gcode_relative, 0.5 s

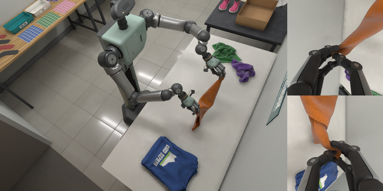R 700 -139 1044, 65 0 -76, 76 -1 65, 2, tips 0 -5 143, 23 -2 143, 0 15 148, -23 -10 141. L 747 124 1187, 75 -9 -65, -65 5 -76, 0, tips 0 3 143, 23 1 142, 0 -15 149, -23 8 141. Base. Camera 873 -750 2266, -39 37 -84, 82 56 -14

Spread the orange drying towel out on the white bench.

T1 G91 G1 X-18.0 Y62.8 Z-35.3 A3.5 B3.2 C3.5 S0.0
T2 G91 G1 X11.4 Y-30.4 Z29.0 A0.1 B-2.0 C-3.1 S0.0
